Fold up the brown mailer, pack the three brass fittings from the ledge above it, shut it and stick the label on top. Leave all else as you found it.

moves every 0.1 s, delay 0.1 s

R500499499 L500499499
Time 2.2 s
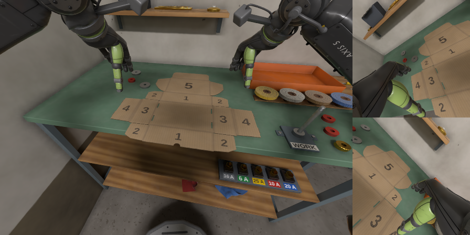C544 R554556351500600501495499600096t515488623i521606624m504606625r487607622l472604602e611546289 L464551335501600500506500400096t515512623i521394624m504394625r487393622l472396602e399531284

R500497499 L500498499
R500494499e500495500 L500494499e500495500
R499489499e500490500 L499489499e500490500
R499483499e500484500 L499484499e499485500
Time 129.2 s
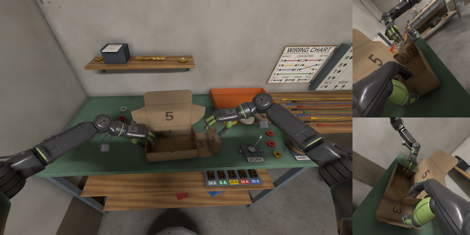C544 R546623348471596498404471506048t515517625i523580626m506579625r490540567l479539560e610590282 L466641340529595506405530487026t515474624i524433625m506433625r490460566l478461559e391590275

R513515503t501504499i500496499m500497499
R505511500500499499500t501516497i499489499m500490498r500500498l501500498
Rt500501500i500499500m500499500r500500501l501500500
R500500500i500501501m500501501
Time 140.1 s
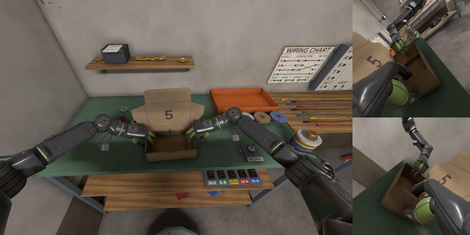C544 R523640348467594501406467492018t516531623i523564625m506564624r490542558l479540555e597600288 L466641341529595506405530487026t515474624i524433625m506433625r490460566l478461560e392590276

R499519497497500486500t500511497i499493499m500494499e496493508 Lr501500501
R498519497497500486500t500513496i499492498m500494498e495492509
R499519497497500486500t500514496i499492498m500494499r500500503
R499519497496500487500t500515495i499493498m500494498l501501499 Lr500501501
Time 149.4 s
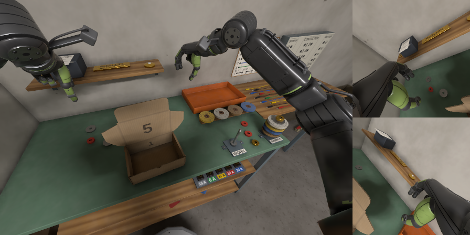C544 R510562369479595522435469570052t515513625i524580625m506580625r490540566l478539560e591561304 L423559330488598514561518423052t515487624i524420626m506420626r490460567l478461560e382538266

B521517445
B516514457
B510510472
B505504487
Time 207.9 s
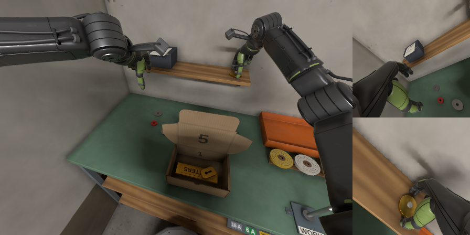C545 R572576398500600500515500599070t515504625i524589625m506589625r490540566l478539560e588554304 L473561357501595530497530405075t515498624i524409625m506408625r490460566l479461560e404521281

hold
hold
hold
R500505499t500504500i500495500m500495501
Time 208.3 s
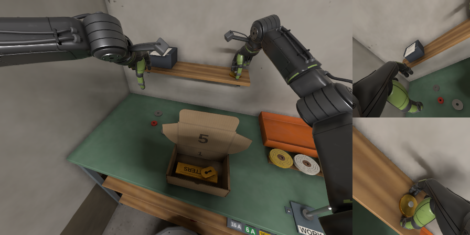C544 R572577399500600501515499599070t515504625i524589625m506590625r490540566l478539560e588555305 L473561357501595530497530405075t515498624i524409625m506408625r490460566l479461560e404521282

R500503499
Ri500495500
Rt500504500i500495500m500495500
R499503497t500504500i500495500m500495500
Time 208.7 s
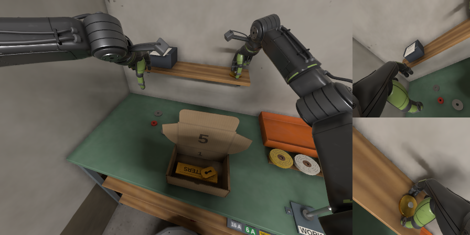C544 R572576399500600501515499599064t515507624i524584625m506588625r490540566l478539560e588554305 L473561357501595530497530405075t515498624i524409625m506408625r490460566l479461560e404521281

Ri500495500
Rt501504500i500495500m500495500
Rt501504500i500495500m501495500
Rt501504500i500495500
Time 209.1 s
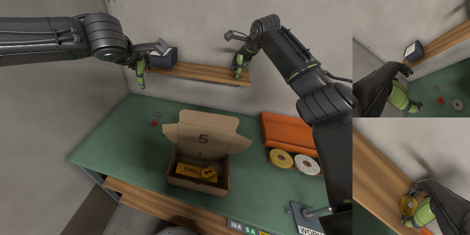C544 R572576399500600501515499599057t515510624i524581625m506583625r490540566l478539560e588554305 L473561357501595530497530405075t515498624i524409625m506408625r490460566l479461560e404521281

Rt500505500m500495500
Ri500495500m500495500
Rt500499500i500498500m499500500
Rt500505500i499498500m500498500r500500499l500500499
Rt501511499i499495499m500496499r500500497l501500497
R501500498t501516498i499493499m500493499
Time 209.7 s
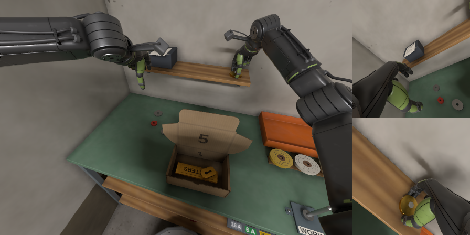C544 R572576399500600501515499599052t515512625i524579625m506580625r490540566l478539559e588554305 L473561357501595530497530405075t515498624i524409625m506408625r490460566l479461560e404521281

R501496498r500500497l501501497
R500492498t501515498i499492499m500492498r500500497l501501497
R499488498r500500497
R499485498r500500497l500500498
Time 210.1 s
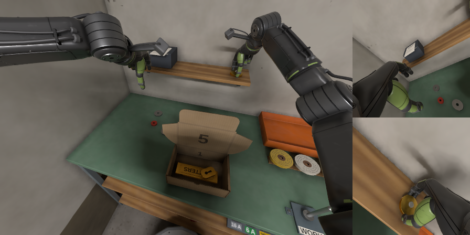C545 R572575398500600500515500599050t515514624i524578625m506579625r490540562l479540555e587553304 L473561357501595530497530405075t515498624i524409625m506408625r490460566l479461560e404521281

R499482497m500492499r500500497l500500498
R498478492
R497476488t500515498r500501498l500501498
R499484490
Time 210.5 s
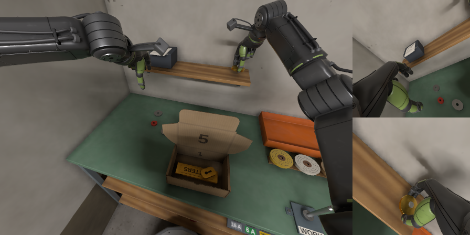C545 R572567397500600500515500599050t515514624i524578625m506579625r490540559l479540553e586550305 L473561357501595530497530405075t515498624i524409625m506408625r490460566l479461560e404521281

hold
Rr499501499l500501499
R499499499
hold
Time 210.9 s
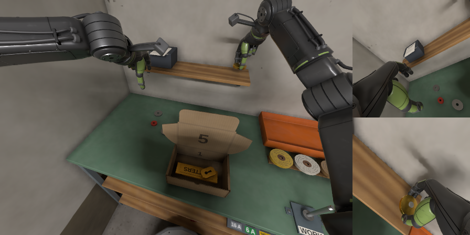C545 R572565395500600500515500599050t515514624i524578625m506579625r490541557l478541552e587549304 L473561357501595530497530405075t515498624i524409625m506408625r490460566l479461560e404521281

Rm500492498r500501499
R498497497
hold
hold
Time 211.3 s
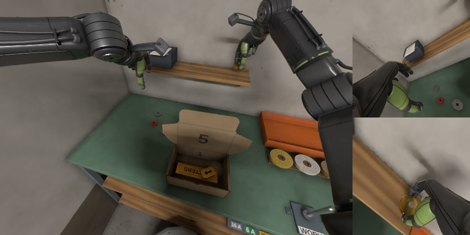C545 R571565395500600500515500599050t515514624i524578625m506579625r490542556l478542551e587548304 L473561357501595530497530405075t515498624i524409625m506408625r490460566l479461560e404521281

hold
R487499481501496501500e516508493
R474500462501492503500e530514487
R470500453501491503500e530515485
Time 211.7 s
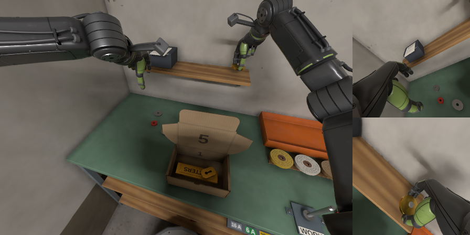C545 R566565388498600501510499600050t515514624i524578625m506579625r490542556l478542551e594551301 L473561357501595530497530405075t515498624i524409625m506408625r490460566l479461560e404521280

R469500453501490503500
R468501453501489503500
R468501454501490503500
R468500454501490503500
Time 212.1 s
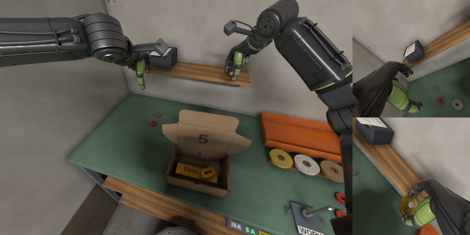C544 R552566368494600503495497600050t515514624i524578625m506579625r490542556l478542551e604557296 L473561357501595530497530405075t515498624i524409625m506408625r490460566l479461560e404521281

R468500454501490503500
R468500454500489503500e508505495
R468500454500489503500e506501496
R468500454501490503500
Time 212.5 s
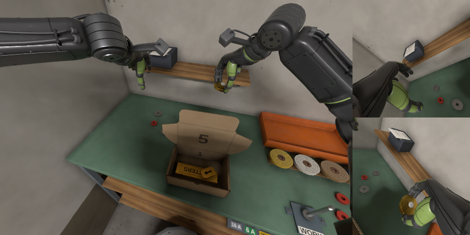C544 R541567352491600503482495598050t515514624i524578625m506579625r490542556l478542551e607559293 L473561357501595530497530405075t515498624i524409625m506408625r490460566l479461560e404521281

R468500454501490503500
R468500455501490504500
R467500454501489504500
R468501454501489503500
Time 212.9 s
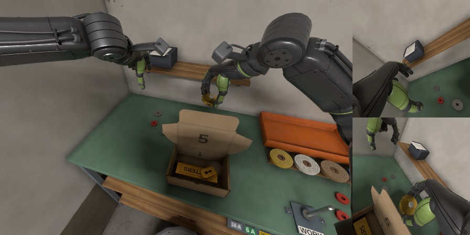C544 R527568332486599504468491594050t515514624i524578625m506579625r490542556l478542551e607560293 L473561357501595530497530405075t515498624i524409625m506408625r490460566l479461560e404521281

R469502455501490502500
R471511459500491502500
R475523466500492501500
R485537480499495499500
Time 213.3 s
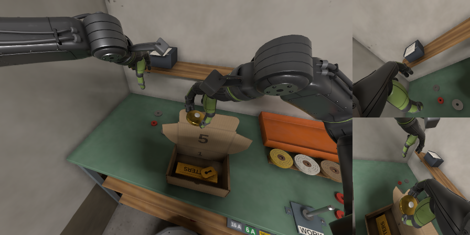C544 R515572315482598503455489589050t515514624i524578625m506579625r490542556l478542551e603561296 L473561357501595530497530405075t515498624i524409625m506408625r490460566l479461560e404521281

R494548492498498497500
R499553500497500496500
R500553501498500496500
R501552501498500496500e503525491
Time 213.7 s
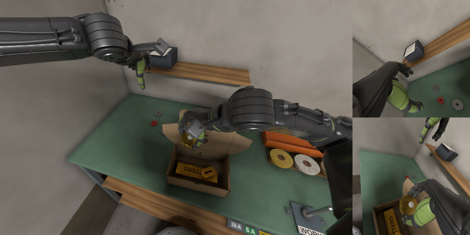C544 R512593312487599500452494587050t515514624i524578625m506579625r490542556l478542551e602572296 L473561357501595530497530405075t515498624i524409625m506408625r490460566l479461560e404521281

R500552501498500496500e502524491
R500552502499500495500e500525491
R500553502500500495500e499525491
R500552502501500496500
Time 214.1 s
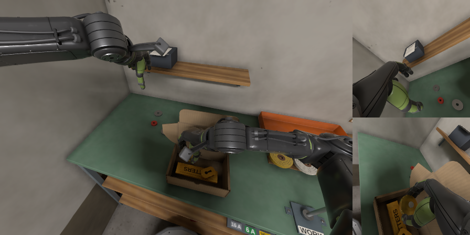C544 R512616313494600497452499587050t515514624i524578625m506579625r490542556l478542551e603583292 L473561357501595530497530405075t515498624i524409625m506408625r490460566l479461560e404521281

R500552503502500496500
R500542502502500496500
R500531501502500497500
R500520500
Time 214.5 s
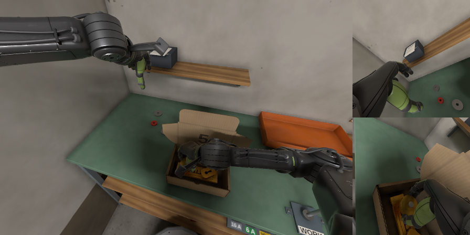C544 R512637314500600499451501587050t515514624i524578625m506579625r490542556l478542551e602593288 L473561357501595530497530405075t515498624i524409625m506408625r490460566l479461560e404521281

R500513499
R500509499
R500508499
R500506500
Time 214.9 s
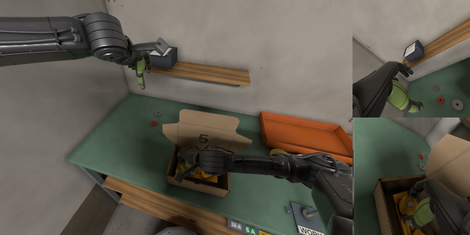C544 R512643315500600500452500587050t515514624i524578625m506579625r490542556l478542551e601597286 L473561357501595530497530405075t515498624i524409625m506408625r490460566l479461560e404521281

R500504499
hold
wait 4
R501499500
hold
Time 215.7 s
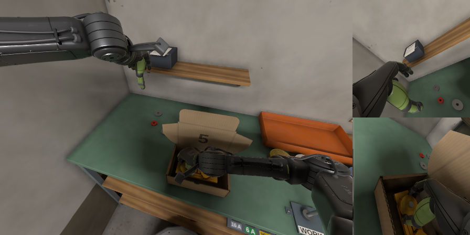C544 R512645315500600500452500588050t515514624i524578625m506579625r490542556l478542551e601598285 L473561357501595530497530405075t515498624i524409625m506408625r490460566l479461560e404521281

R501499500
hold
hold
R500501499t499515498i500493500m500491498r500501499
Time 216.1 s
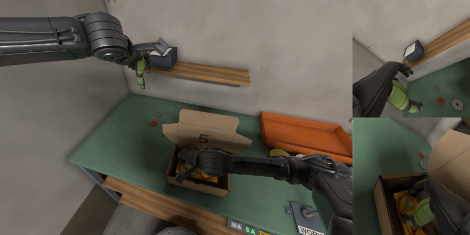C544 R513645315500600500452500588050t515514624i524578625m506579625r490542556l478542551e601598285 L473561357501595530497530405075t515498624i524409625m506408625r490460566l479461560e404521281

R500502499
Re500498501
R500501499
hold
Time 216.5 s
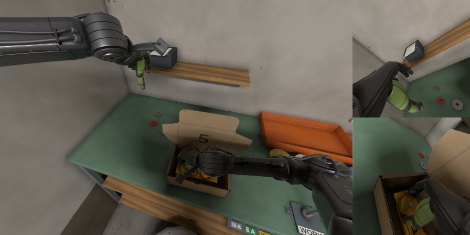C544 R513646315500600500452500588050t514514624i524577626m506579625r490543556l478542551e601598285 L473561357501595530497530405075t515498624i524409625m506408625r490460566l479461560e404521282

hold
Rt501512499i500495499m500494499
R500500499t500504500i500498500m500498500
R500499499t500499500i500501500m500501500
Rt500497500i500504500m500503500
R500497498t500495500i500505500m500505500
R500495498t501491500i499512500m500510500r500498504l500498504
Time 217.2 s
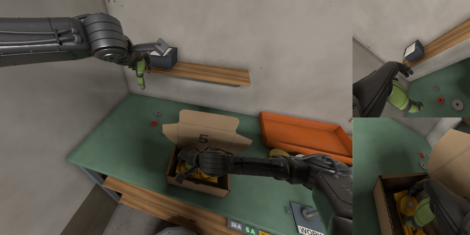C544 R513646315500600500452500588055t514511624i525579626m507581625r490543556l478542551e601597285 L473561357501595530497530405075t515498624i524409625m506408625r490460566l479461560e404521282

R500490499t501494500i499509500m500507500r500499504l500499503
R500484499t501497500r500498507l501498506
R500471499
R500459498r500500504l501499504
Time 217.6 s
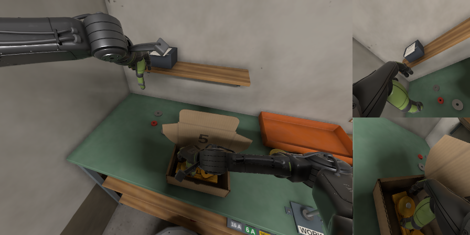C544 R513641315500600500452500588070t515504624i524589626m507589625r490541562l479540556e602596286 L473561357501595530497530405075t515498624i524409625m506408625r490460566l479461560e404521281

R499453496499500502500r500500502l500500502e500478513
R499454495498500503500i500499500r500500502l500500502e502477511
R500462495498500504500e504482506
R500474496498500504500r500500501
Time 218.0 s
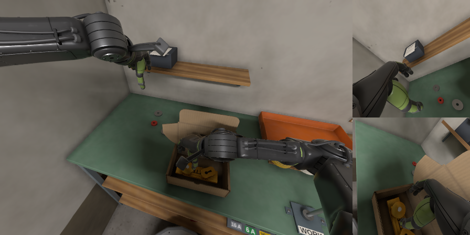C544 R512622314497600499452500588070t515504624i524589626m507589625r490541565l479539559e602588291 L473561357501595530497530405075t515498624i524409625m506408625r490460566l479461560e404521281

R500486497
hold
hold
hold
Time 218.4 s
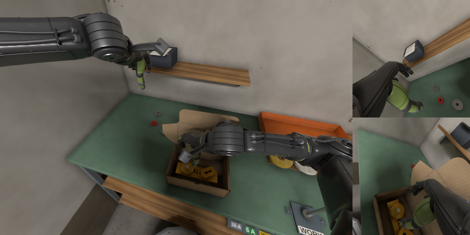C544 R512617313494600497452500588070t515504624i524589626m507589625r490541566l479539560e603584291 L473561357501595530497530405075t515498624i524409625m506408625r490460566l479461560e404521281

hold
B499500499
B493501490
B482502474
R500498496500500500500 B470504456
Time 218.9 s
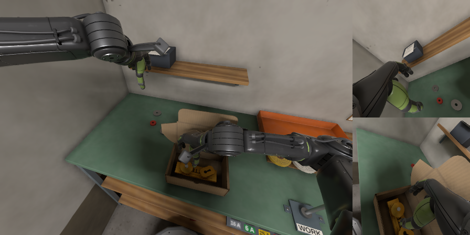C545 R512617312494600497452500588070t515504624i524589626m507589625r490541566l479539560e602584292 L473561357501595530497530405075t515498624i524409625m506408625r490460566l479461560e404521280

B461506444
B456507438
B458506439
B463505447
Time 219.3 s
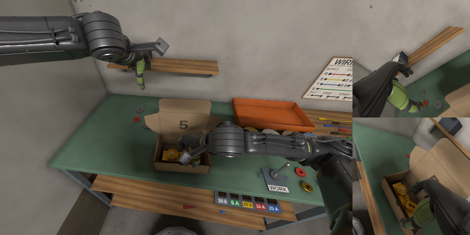C544 R512616312494600497452500588070t515504624i524589626m507589625r490541566l479539560e600584297 L473560356501595531497531405075t515498624i524409625m506408625r490460566l479461560e402521281

B473504461
B485502478
hold
hold
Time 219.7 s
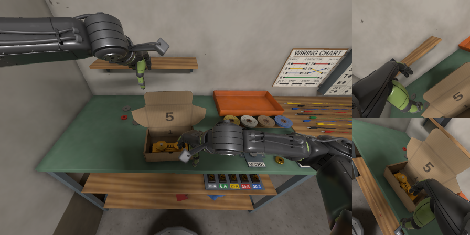C544 R512616314494600497452500588070t515504624i524588626m507589625r490541566l479539560e603585294 L473560358501595531497531405075t515498624i524409625m506408625r490460566l479461560e404521284

hold
hold
hold
hold
